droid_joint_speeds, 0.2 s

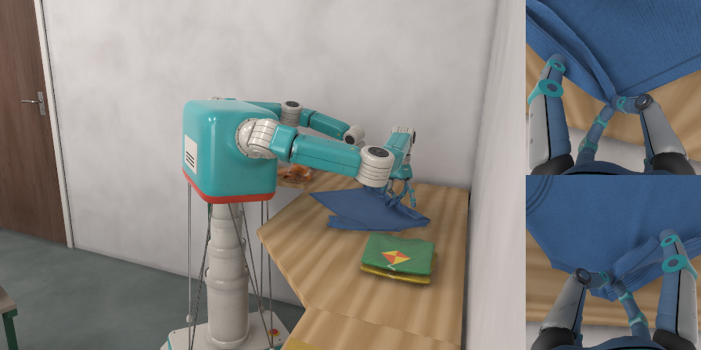R joints 64 53 -49 87 77 -99 39, 528 -298 75, 0 -1 -100, 100 5 0, 0, tips 0 -7 120, 76 0 122, 0 5 119, -76 0 122. L joints 92 13 -89 54 -101 66 -116, 613 7 35, 35 1 -94, -94 -1 -35, 0, tips 0 7 120, 76 0 121, 0 -6 119, -75 0 122. Torso joints 367. Base. Camera -419 -1432 564, 35 89 -28, 93 -37 0

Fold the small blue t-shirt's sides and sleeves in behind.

[-0.19, 0.10, -0.12, 0.32, 0.02, 0.18, 0.24, 1.00, 0.000, 0.000, 0.000, 0.000, 0.000, 0.000, 0.000, 0.000, 0.000, 0.000, 0.000, 0.000, -0.02, -0.05, 0.00, -0.09, 0.03, 0.02, -0.07, 1.00, 0.000, 0.000, 0.000, 0.000, 0.000, 0.000, 0.000, 0.000, 0.000, 0.000, 0.000, 0.000, 0.007, 0.000, 0.000, 0.00]
